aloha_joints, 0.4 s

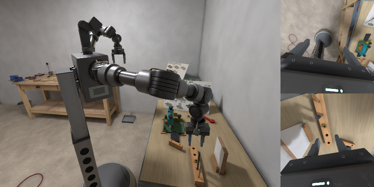R joints 100 75 -124 87 -66 3 53, 410 -620 150, 1 -1 -100, -76 66 -1, 49. L joints 149 41 -112 133 -73 44 -144, 359 259 489, 1 0 -100, 57 -82 0, 110. Torso joints 888. Base. Camera -112 -998 691, 44 82 -37, 87 -49 -5
[2.600, 0.708, -1.953, 2.327, -1.271, 0.765, -2.520, 1.00, 1.748, 1.315, -2.160, 1.521, -1.149, 0.052, 0.921, 0.44, 0.888, 0.000, 0.000, 0.000]

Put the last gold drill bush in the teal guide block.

[2.603, 0.708, -1.953, 2.327, -1.273, 0.768, -2.522, 1.00, 1.571, 1.275, -2.174, 1.380, -0.973, 0.100, 0.867, 0.44, 0.887, 0.000, 0.000, 0.000]
